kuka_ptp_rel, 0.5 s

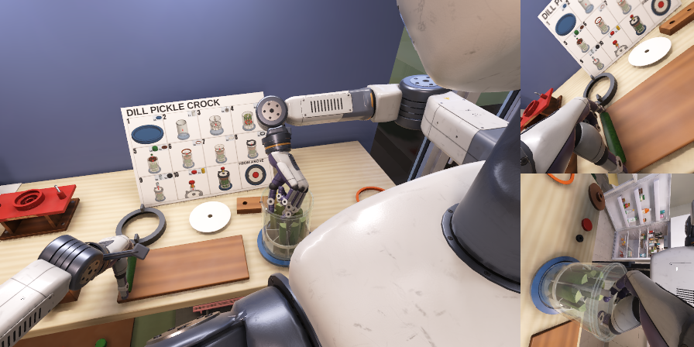R joints 88 21 -93 91 128 -95 -160, 403 1 142, -22 54 -81, -80 -58 -17, 9, tips 15 30 124, 15 64 126, 7 44 74, -10 40 66, -21 39 59. L joints 29 81 -51 117 51 -42 35, 475 358 26, 0 0 -100, -98 21 0, 71, tips 15 12 123, 15 -104 124, 6 -43 74, -10 -41 66, -21 -39 59. Torso joints 745. Base. Camera 2 203 621, 72 -29 -63, -39 -92 -2

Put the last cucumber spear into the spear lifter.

R: PTP_REL {A1 1.75, A2 0.58, A3 1.94, A4 0.76, A5 2.00, A6 -1.25, A7 2.45}
R: GRIP(8.8)
L: PTP_REL {A1 2.83, A2 -0.29, A3 1.49, A4 0.87, A5 5.63, A6 -5.59, A7 -1.04}
L: GRIP(54.9)
L: SET_thumb({thumb_x 0.0, thumb_y -13.7, thumb_z 3.6})
L: SET_index({index_x 0.1, index_y 12.0, index_z 3.2})
L: SET_middle({middle_x 0.0, middle_y 0.1, middle_z -2.4})
L: SET_ring({ring_x 0.0, ring_y 0.0, ring_z -2.6})
L: SET_little({little_x -0.2, little_y 0.0, little_z -2.7})
